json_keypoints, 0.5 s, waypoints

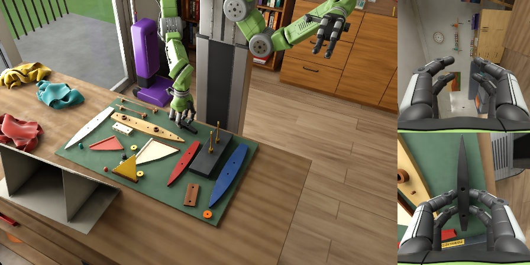R 371 25 33, 0 0 -100, -96 29 0, 15, tips 18 -16 145, 18 15 145, -18 15 145, -18 -16 145. L 339 480 494, 100 0 -8, -8 0 -100, 35, tips 18 26 147, 18 -25 146, -18 -25 146, -18 25 146. Base. Camera 1243 534 935, -65 -32 -69, -45 89 1
{"right": {"points": [371.0, 24.9, 152.7, 388.0, 19.6, 32.8, 354.4, 29.7, 32.7], "thumb": [18.5, -15.8, 145.3], "index": [18.4, 15.2, 145.5], "middle": [-18.4, 15.1, 145.5], "ring": [-18.4, -16.2, 145.4]}, "left": {"points": [219.4, 479.8, 504.5, 336.7, 479.8, 467.1, 341.3, 479.9, 521.6], "thumb": [18.4, 25.5, 146.6], "index": [18.4, -25.2, 146.3], "middle": [-18.4, -25.2, 146.3], "ring": [-18.4, 25.4, 146.5]}, "base": [0.0, 0.0, 0.000]}

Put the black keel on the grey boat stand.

{"right": {"points": [388.8, 66.1, 218.7, 399.3, 68.5, 98.7, 379.2, 63.8, 98.7], "thumb": [18.4, 5.2, 134.7], "index": [18.4, -15.8, 129.4], "middle": [-18.4, -16.2, 128.9], "ring": [-18.4, 15.0, 128.7]}, "left": {"points": [219.5, 479.6, 506.1, 336.3, 479.3, 467.3, 341.6, 480.0, 521.6], "thumb": [18.4, 25.9, 146.5], "index": [18.4, -25.6, 146.2], "middle": [-18.4, -25.6, 146.2], "ring": [-18.4, 25.7, 146.5]}, "base": [0.4, 0.5, 0.000]}
